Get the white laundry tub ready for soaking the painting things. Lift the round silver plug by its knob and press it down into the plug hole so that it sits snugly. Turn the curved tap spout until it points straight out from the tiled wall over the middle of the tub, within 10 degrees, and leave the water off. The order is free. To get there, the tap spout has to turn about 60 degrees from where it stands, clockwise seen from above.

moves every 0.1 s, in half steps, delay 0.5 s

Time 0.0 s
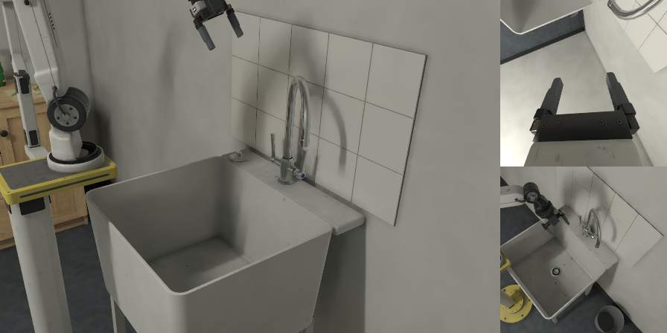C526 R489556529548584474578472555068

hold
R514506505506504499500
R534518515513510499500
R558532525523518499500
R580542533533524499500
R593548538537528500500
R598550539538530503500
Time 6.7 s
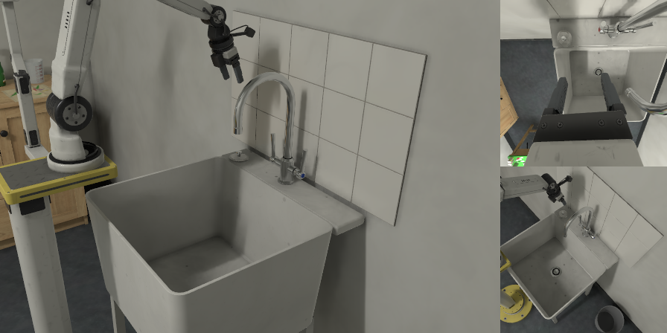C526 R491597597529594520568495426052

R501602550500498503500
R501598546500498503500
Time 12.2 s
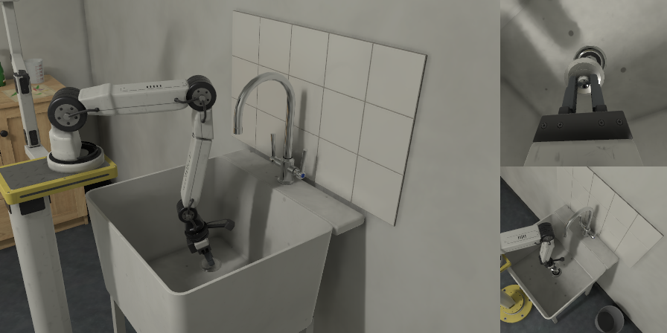C526 R478725547534594508522501403019

hold
R500522500
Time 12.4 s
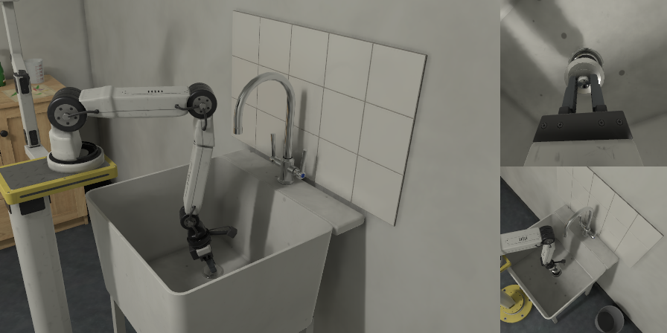C526 R479728546534594506520500402019

R500544500
R499558502
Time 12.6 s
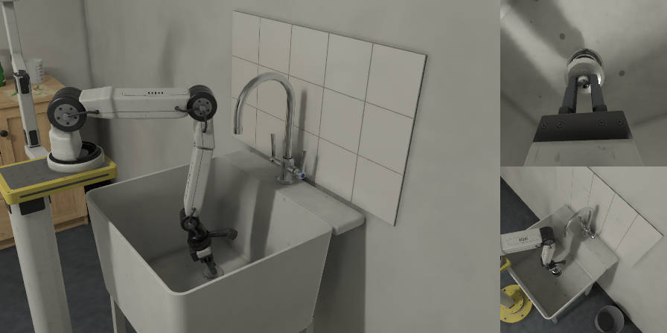C526 R480730545534594506519500402019

R499560502
R500552500
R500538500
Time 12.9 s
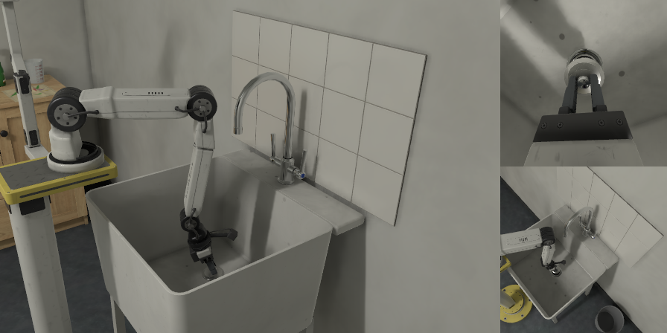C526 R480730545534594506519500402019

R500526500
R498520499
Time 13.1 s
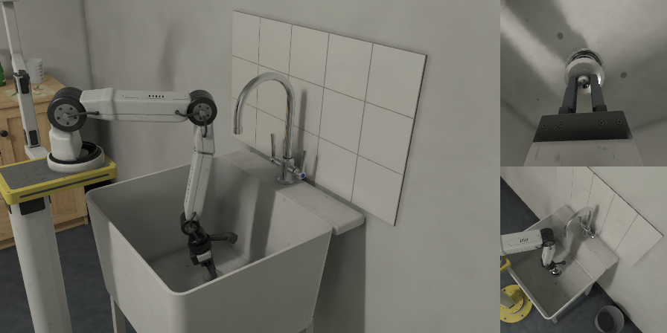C526 R480733545534594506519500402019

R500514500
R500510500
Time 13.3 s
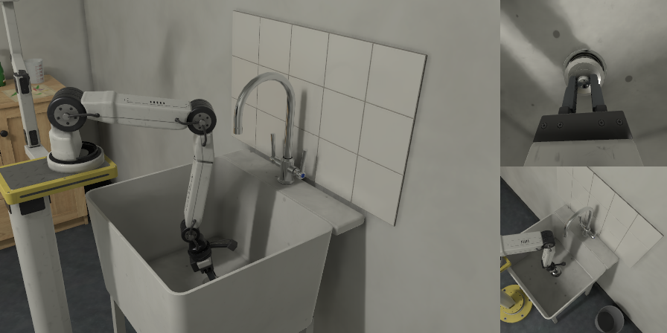C526 R480741545534594506519500402019

R500512500
hold
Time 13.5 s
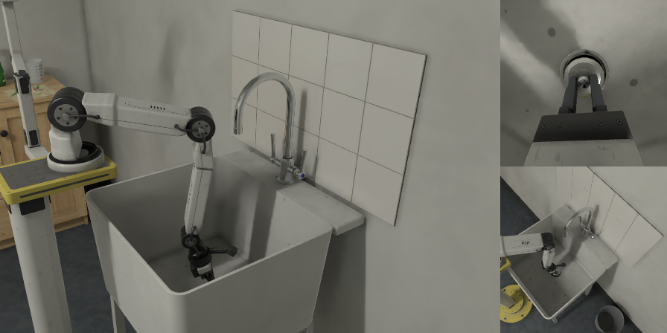C526 R480745545534594506519500402019

hold
R500506500500500500511
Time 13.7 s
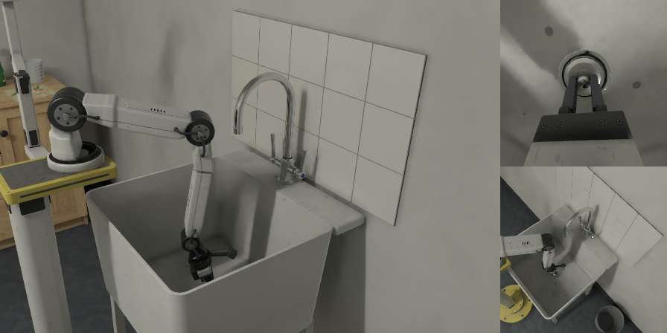C526 R480747545534594506519500402019

R500502500500500500523
hold
R500498500
hold
R500494500
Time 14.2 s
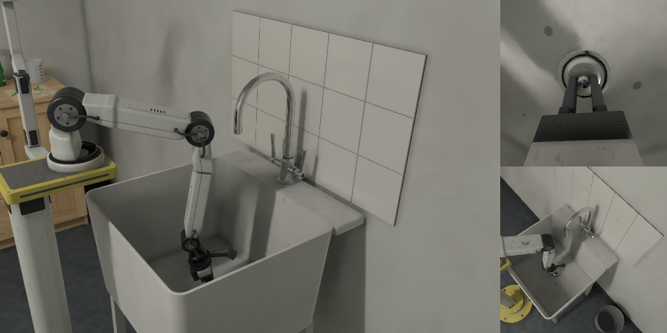C526 R480747545534594507519500402019

R494474498
R487450498500500500507
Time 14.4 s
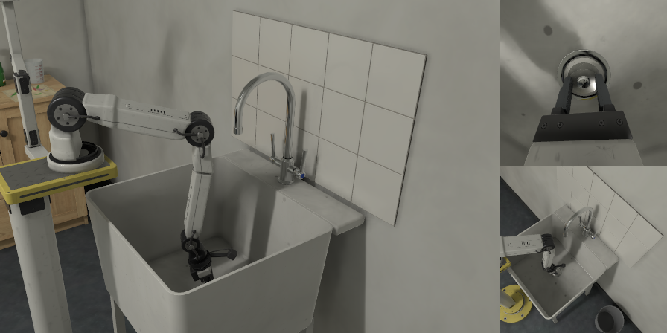C526 R480748545534594506519500402042

R482424497
R480406497500500500505
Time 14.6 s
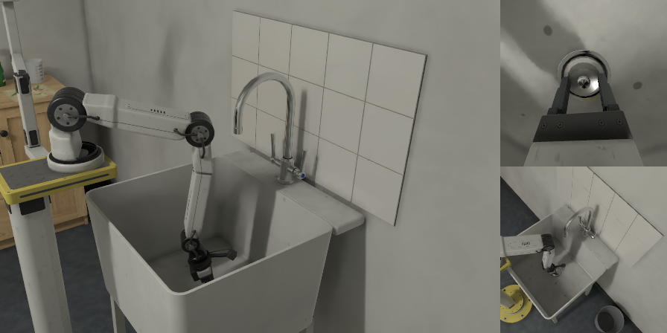C526 R480748545534594507519500402042

R478394496
R476390495500500500505
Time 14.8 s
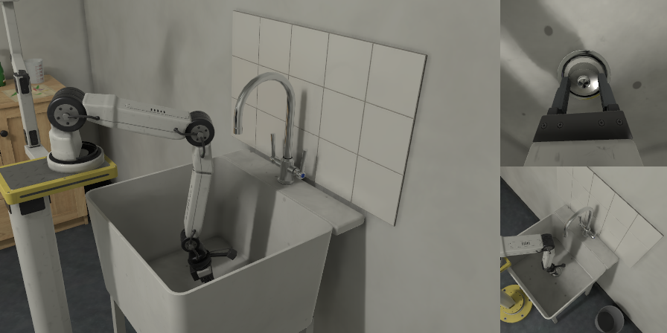C526 R480747545534594507519500402042

R478386496
R478386496499500502505
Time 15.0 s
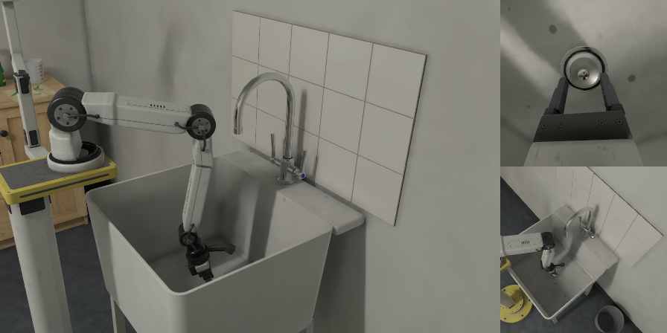C526 R478740545534594507519500402049

R479392495
R481400496500500500503
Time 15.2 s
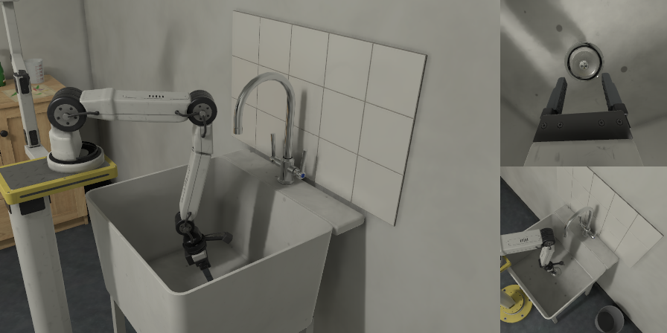C526 R476732545534594507519500402054

R484416498
R487436498
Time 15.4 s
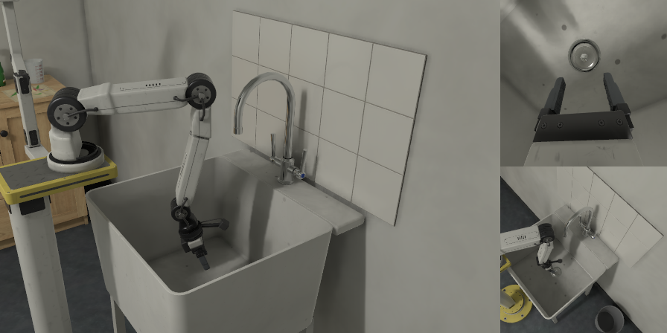C526 R474721544534594507519500402059

R491458499
R496476499
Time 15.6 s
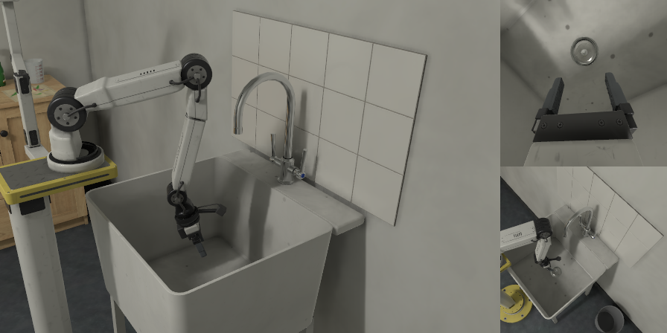C526 R472709544534594506519500402064

R500490500
R500496500
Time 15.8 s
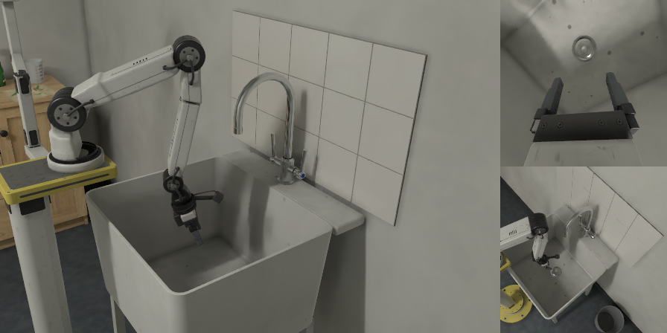C526 R469696543534594506519500402067

hold
hold
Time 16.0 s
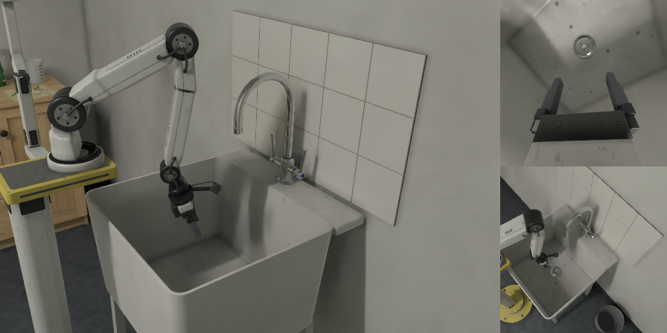C526 R468691543534594506519500402067

hold
hold
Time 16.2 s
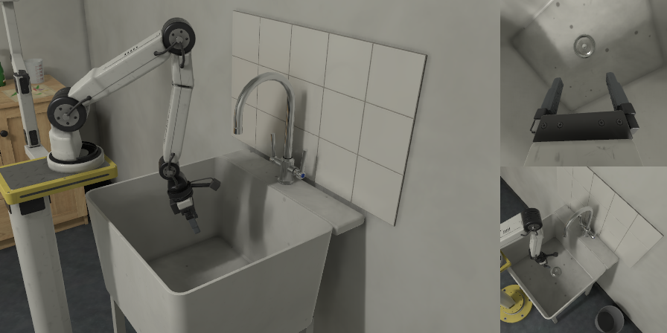C526 R467688543534594506519500402067

hold
hold
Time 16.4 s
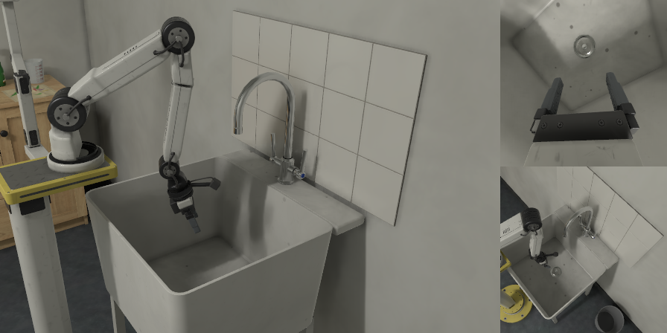C526 R467687543534594506519500402067

hold
hold
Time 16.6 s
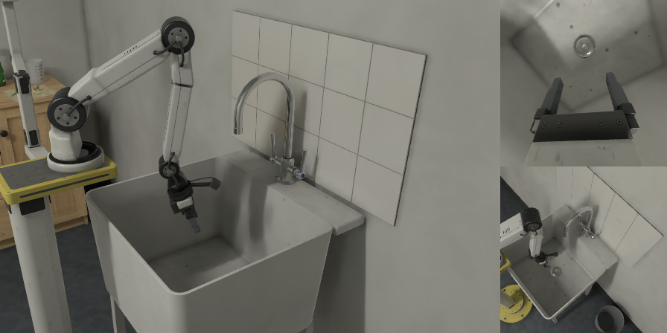C526 R467687543534594506519500402067

hold
hold
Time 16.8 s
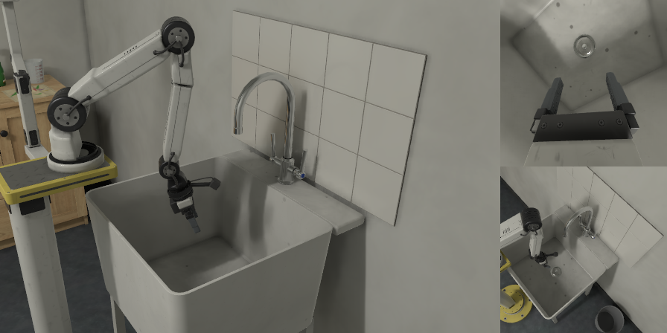C526 R467687543534594506519500402067

hold
hold
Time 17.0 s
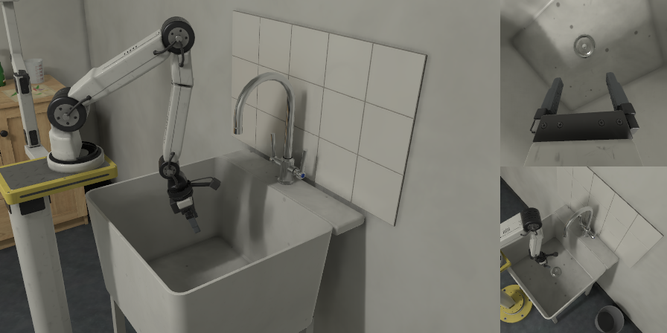C526 R467687543534594506519500402067

hold
hold
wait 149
done
